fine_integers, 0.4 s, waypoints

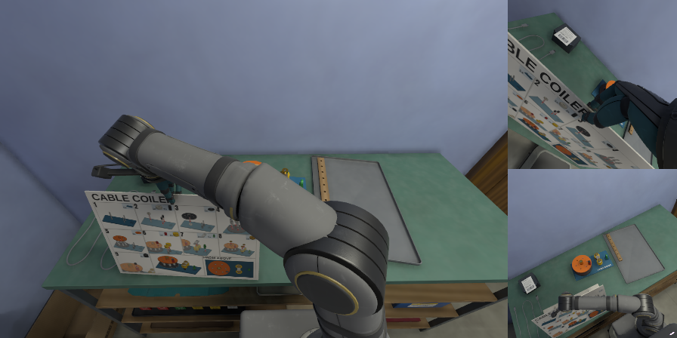R 350 344 284, -21 2 -98, 97 -9 -21, 0, tips 13 33 105, 18 42 105, 5 43 105. Base. Camera 23 158 674, 74 -1 -67, -2 -100 0
35011,34374,28443,-21980,-20021,2139,0,1295,3252,10453,1826,4183,10544,494,4276,10527,0,0,0

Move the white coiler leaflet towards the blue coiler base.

34522,30617,30746,-21556,-20889,2056,44,1699,6063,9049,1513,2316,9556,425,3323,10008,5,16,0
